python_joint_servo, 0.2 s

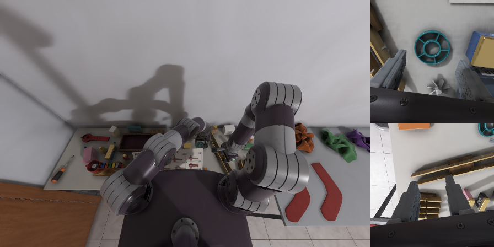R joints 13 11 50 122 -1 -4 63, 264 -235 1000, 1 0 -100, 97 26 1, 42. L joints -40 82 15 49 0 35 34, 439 -129 835, 0 0 -100, 11 99 0, 80. Torso joints 871. Base. Head 0 56. Camera 13 -2 1734, 56 0 -83, 0 -100 0
right.servo_j([0.219, 0.191, 0.874, 2.133, -0.016, -0.066, 1.107])
right.gripper.move(0.042)
left.servo_j([-0.698, 1.434, 0.254, 0.849, -0.003, 0.607, 0.595])
left.gripper.move(0.080)
torso.move(0.871)
base.move(0.000, 0.000, 0.000)
head.move(-0.001, 0.978)

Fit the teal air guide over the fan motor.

left.servo_j([-0.698, 1.566, 0.215, 0.745, -0.002, 0.611, 0.595])
